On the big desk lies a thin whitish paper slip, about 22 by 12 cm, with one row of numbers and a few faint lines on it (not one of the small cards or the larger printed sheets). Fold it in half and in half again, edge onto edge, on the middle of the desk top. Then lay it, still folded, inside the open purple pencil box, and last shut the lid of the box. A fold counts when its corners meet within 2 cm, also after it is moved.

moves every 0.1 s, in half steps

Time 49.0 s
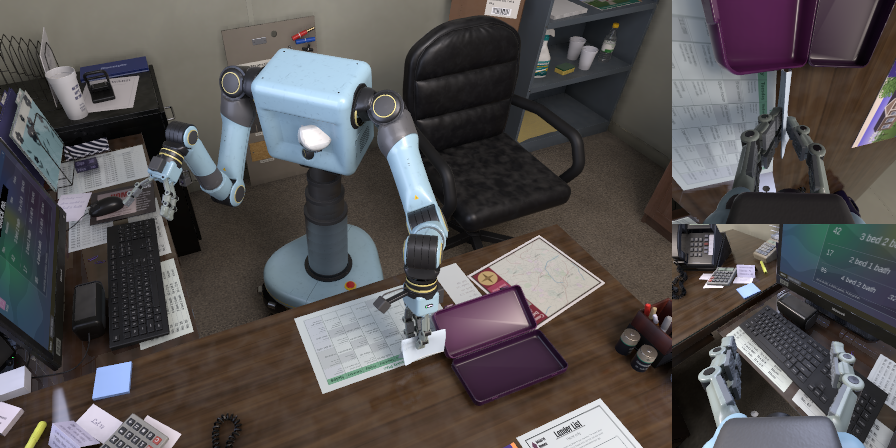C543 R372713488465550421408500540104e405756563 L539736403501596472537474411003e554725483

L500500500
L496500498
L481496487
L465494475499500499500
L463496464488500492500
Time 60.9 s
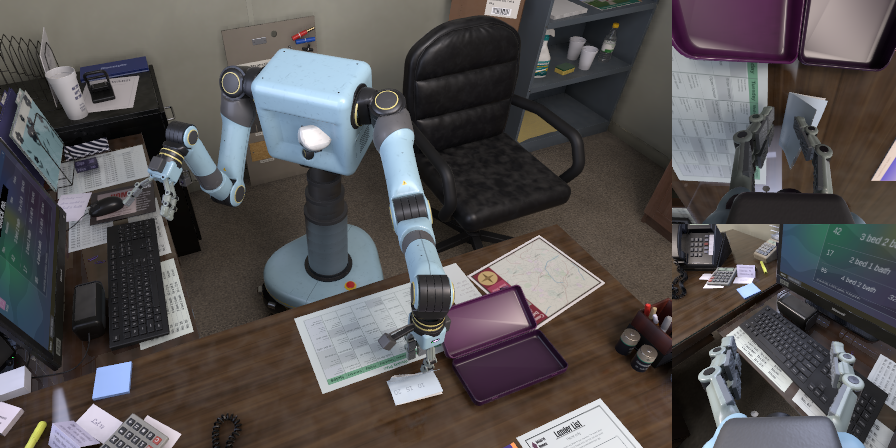C543 R372713488465550421408500540104e405756563 L539740395500600500538500408027e541704472

L450470488
L457482487
L480492496
hold
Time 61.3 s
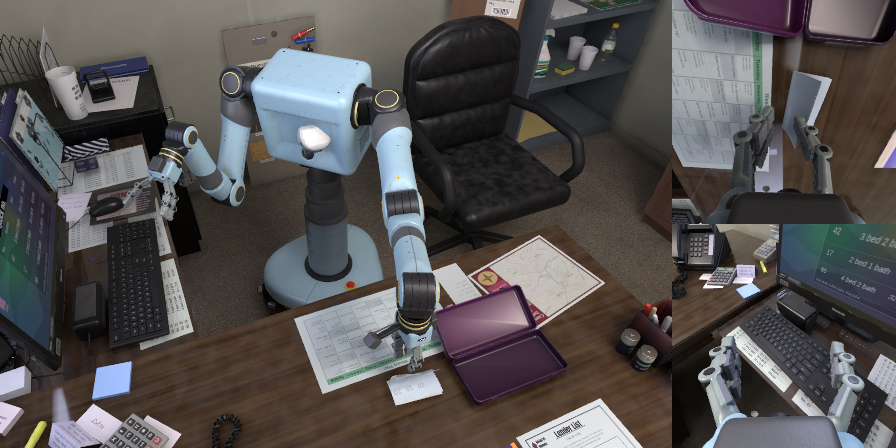C543 R372713488465550421408500540104e405756563 L533737393500600500538500408027e535699470

hold
hold
L498490504493514498500
L494482508489526496500
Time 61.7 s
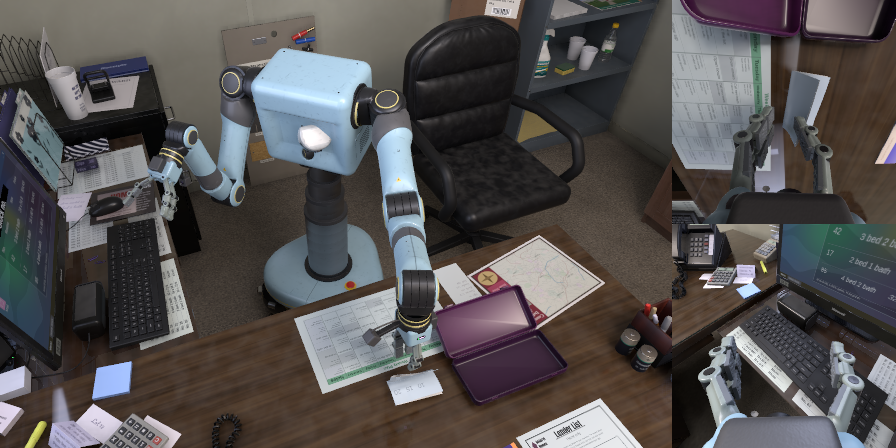C543 R372713488465550421408500540104e405756563 L532736393501600497533497406027e536701471

L477482510485522495500
L461486508483510496500
L467494505
hold
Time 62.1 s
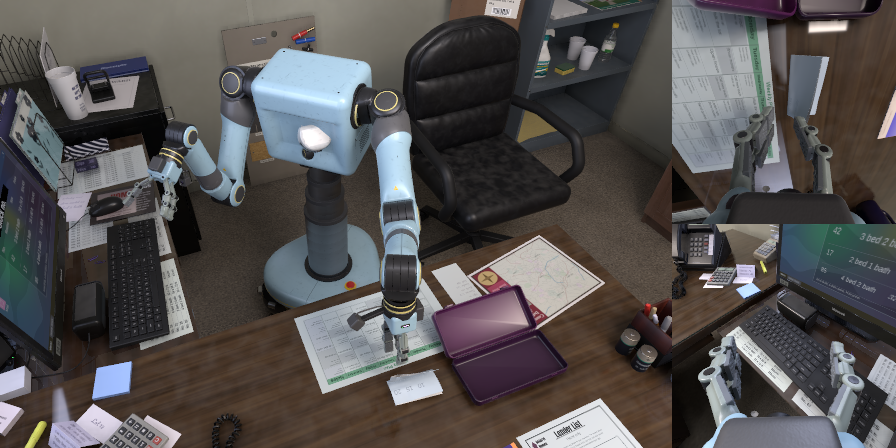C543 R372713488465550421408500540104e405756563 L527734395502599488526488404027e535710473

L499500501500498500500
hold
hold
L501498501
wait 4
L501498501
hold
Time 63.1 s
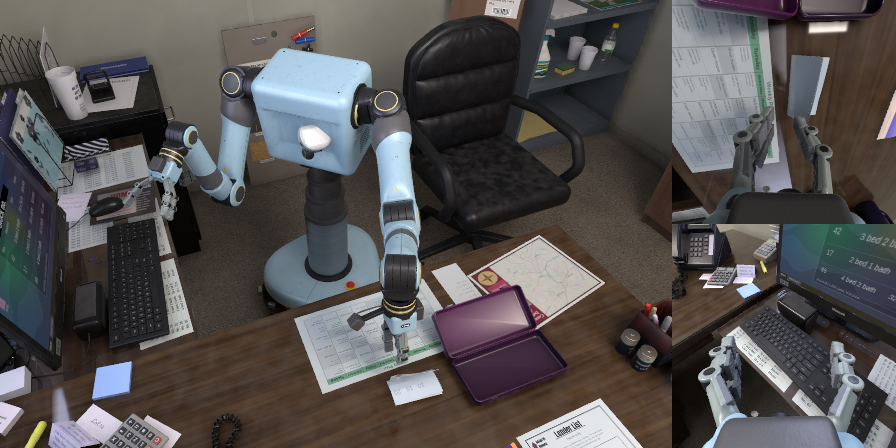C543 R372713488465550421408500540104e405756563 L527734395502599488527488404027e535710473

hold
hold
L502502493503500500508
L504506486507500502500
L502512485
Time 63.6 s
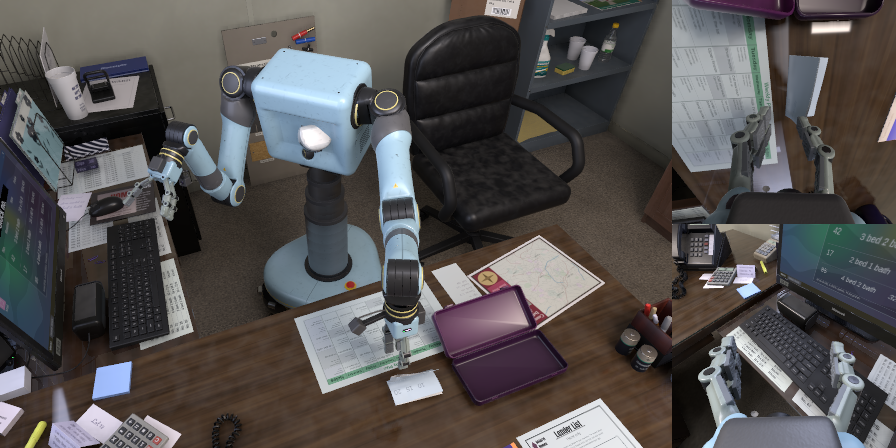C543 R372713488465550421408500540104e405756563 L527734394502600491527490404035e534707472

L502518487
L502520487
L505518485
L505516482
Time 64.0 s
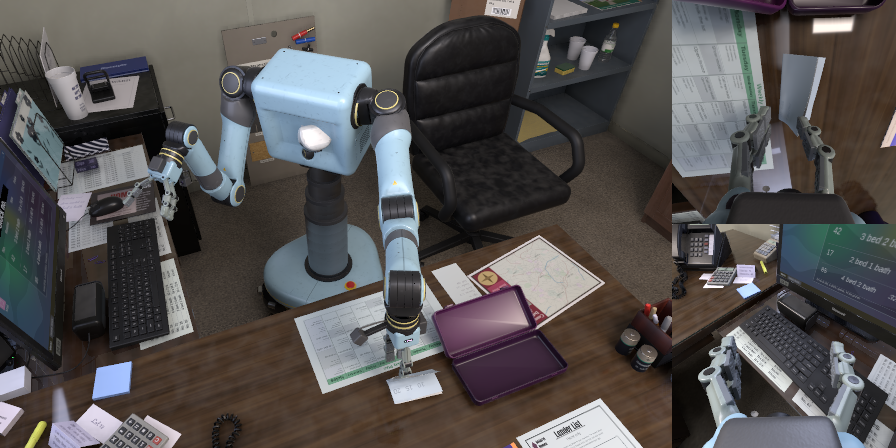C543 R372713488465550421408500540104e405756563 L528739390502600492527492404035e533704471

L505516482
L505516482
L505516485
L505520485
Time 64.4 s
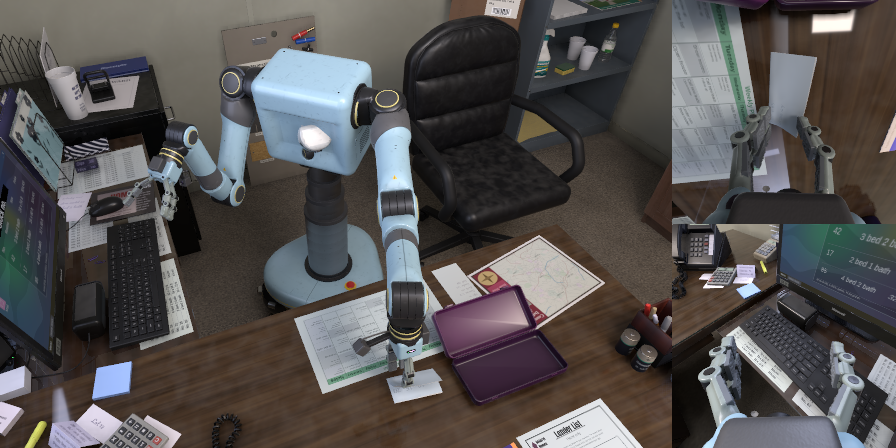C543 R372713488465550421408500540104e405756563 L529742387502600492527492404035e532699470

L504522486
L504522489497500500500
L503524492496500498500
L505528493494500500500
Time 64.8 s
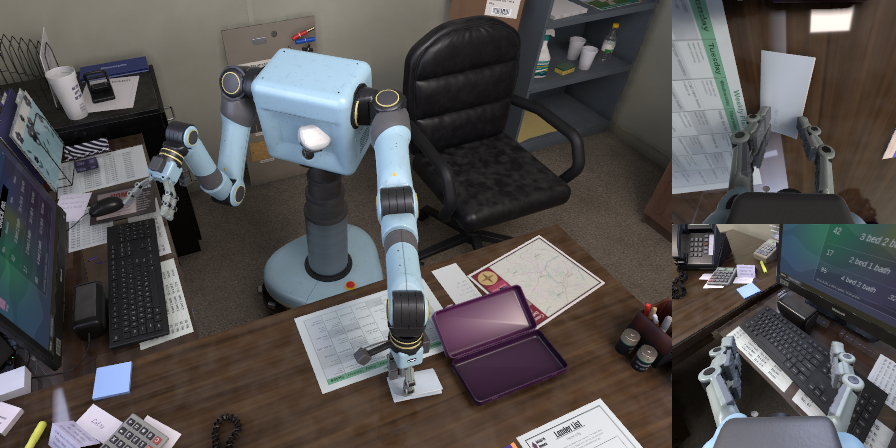C543 R372713488465550421408500540104e405756563 L530747385502600490527490404035e532696469

L502528496494500500500
L501528499
L500528500
L500528500
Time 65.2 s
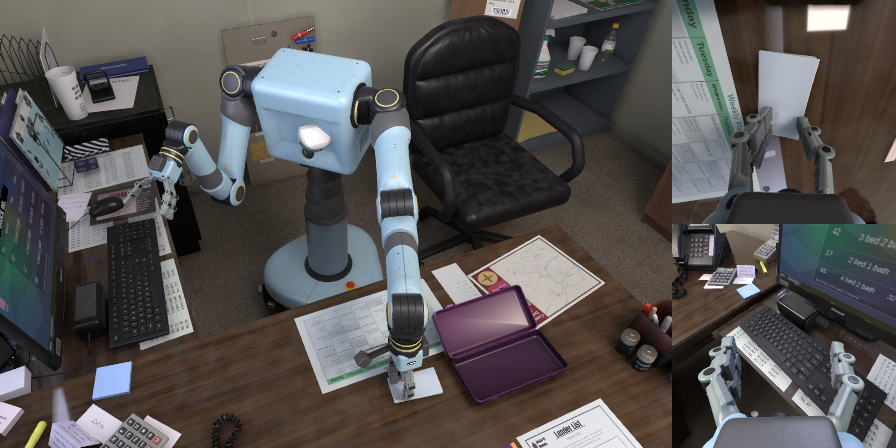C543 R372713489465550421408500540104e405756563 L530750384502599488527488404033e532699470

hold
hold
hold
L500516500
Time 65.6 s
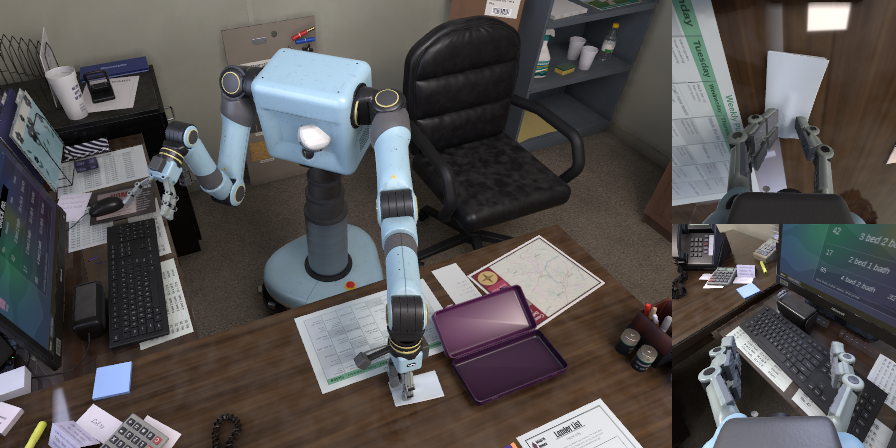C543 R372713489465550421408500540104e405756563 L529751384502599488527488404031e532699470

hold
hold
L501514504500498500500
L499512508500496500500
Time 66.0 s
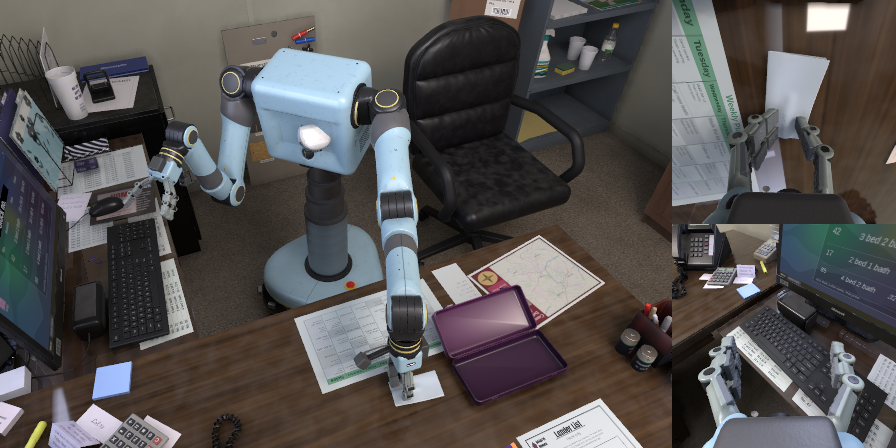C543 R372713488465550421408500540104e405756563 L529751384502599488527488405030e532700470

L499510514501492501500
L499510517503490500500
L499510520503490500500
L497508518501492499500
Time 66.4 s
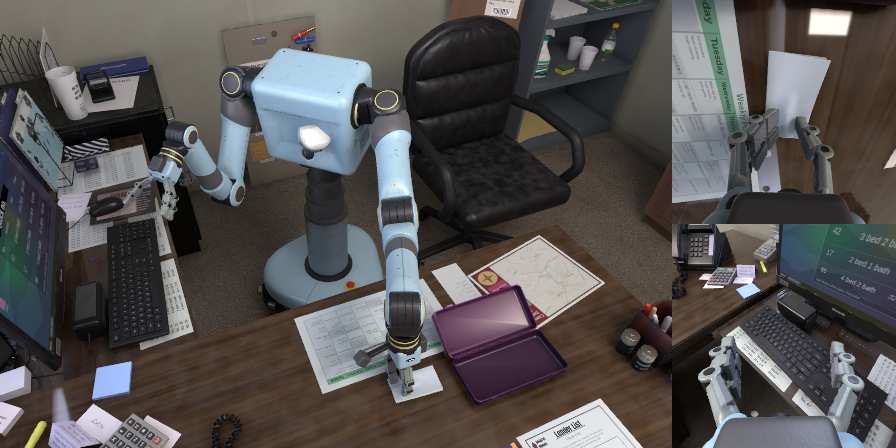C543 R372713488465550421408500540104e405756563 L529751387503599488533488406030e533707472

L498490515
L496468514
L495444512501504501500
L498434513501512501506
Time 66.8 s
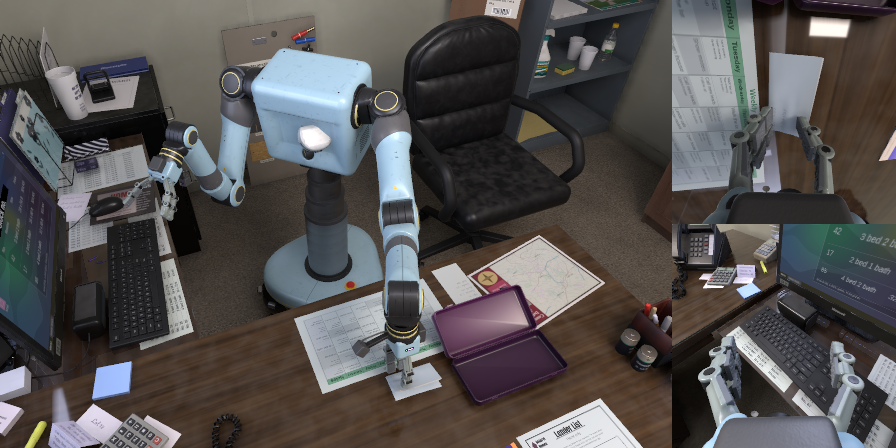C543 R372713488465550421408500540104e405756563 L529746389503599488534488407034e534709473

L503440513500532500500
L509456513500552500511
L511472512503566500500
L512484511506570498506
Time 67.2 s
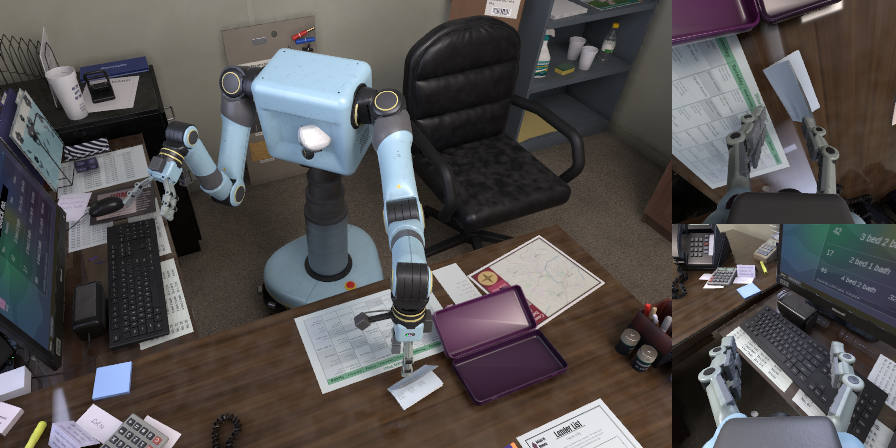C543 R372713488465550421408500540104e405756563 L530736392500599488503488401047e537708473

L509494508507574496500
L511498506506574495506
L511498506506574498500
L511498509506574498507
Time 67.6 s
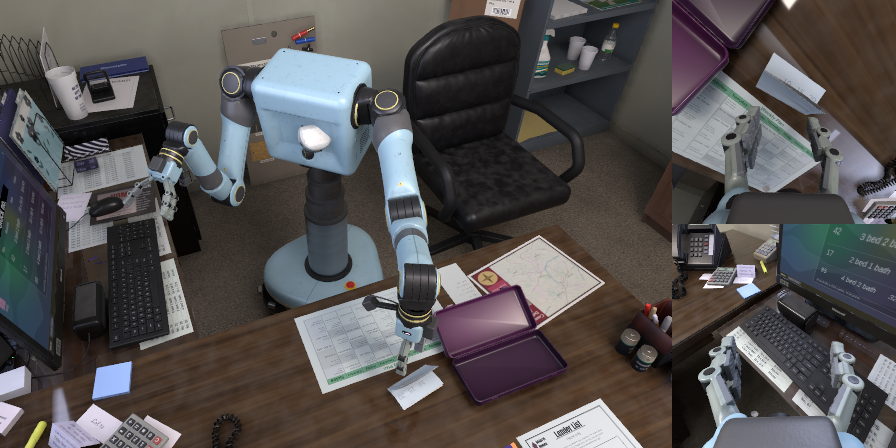C543 R372713488465550421408500540104e405756563 L532736393497600494448493415061e538705472

L509500508506574495500
L509500508506574495507
L508500506506574495500
L509500508504570496500
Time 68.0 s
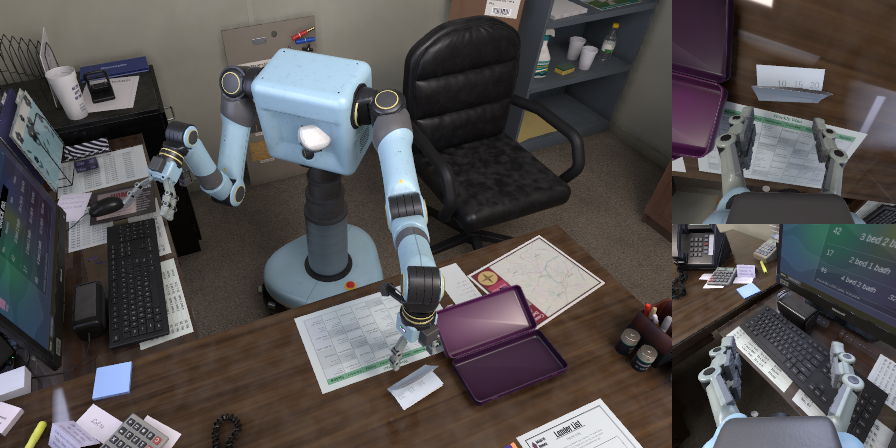C543 R372713488465550421408500540104e405756563 L534736394499600498416498445072e538703471

L505500506503546497500
hold
hold
hold
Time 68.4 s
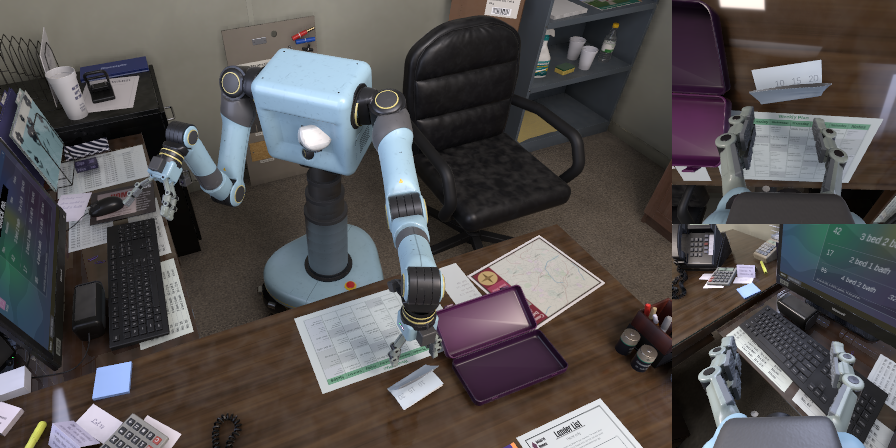C543 R372713488465550421408500540104e405756563 L535736395500600500407500464072e538702471

L506512479496476496500
L509526462492456494500
L506536468493462495500
L504538483
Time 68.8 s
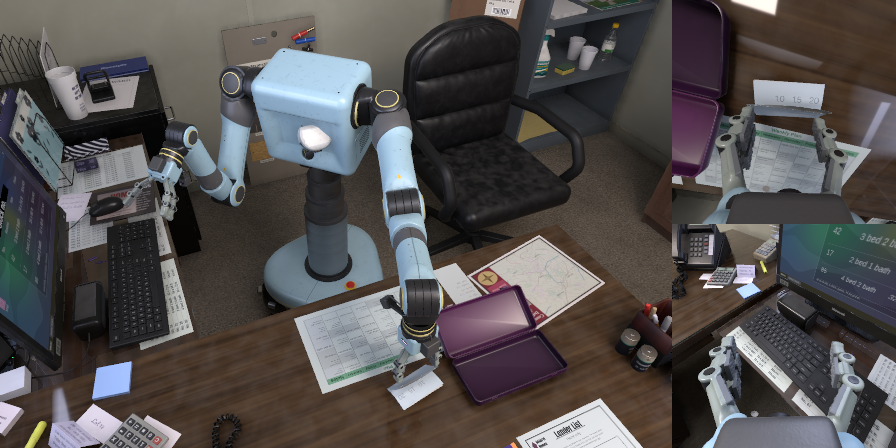C543 R372713488465550421408500540104e405756563 L536740390503600497416501446072e536698470

L505538493497496497500
L505538493
L505536493497500497500
L503532492
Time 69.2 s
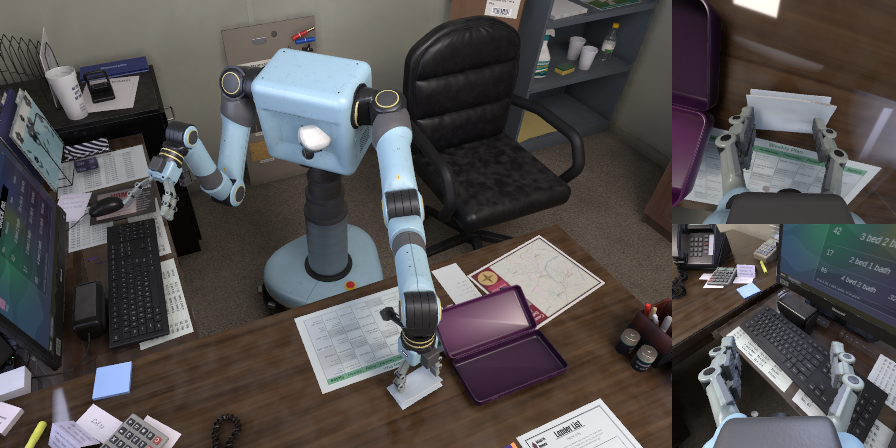C543 R372713488465550421408500540104e405756563 L537749388504600496417501444072e535698470

L505530493496500498500
L503526497497502500500
L502518506501510501500
L502518514507518505500
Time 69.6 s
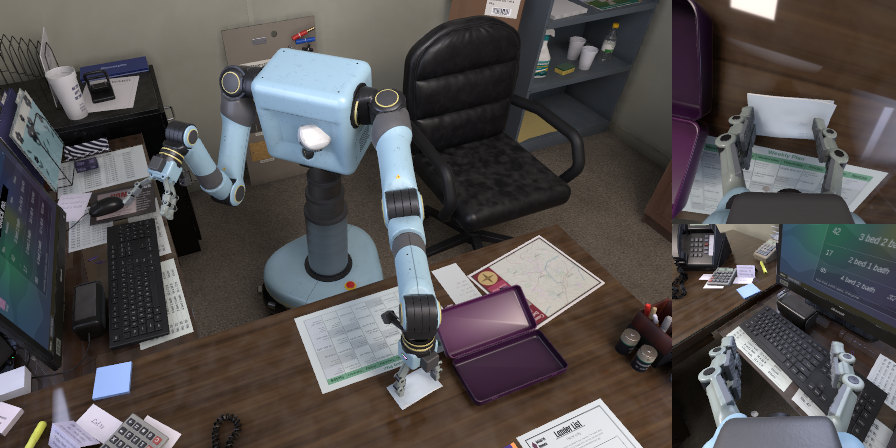C543 R372713488465550421408500540104e405756563 L537751388503600495415500448072e535699470

L502516520511522506500
L503516521511522506500
L503516516
L502516509504506502500
